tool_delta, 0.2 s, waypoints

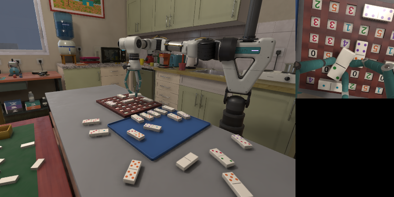R -77 254 897, 0 100 0, -38 0 92, 28, tips 0 -28 199, 13 9 198, -14 9 198. Base. Camera 330, 1 30 95, 100 -2 0

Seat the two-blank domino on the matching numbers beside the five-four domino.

R506564505500501474485t500517495i496487497m502489498 B500500500
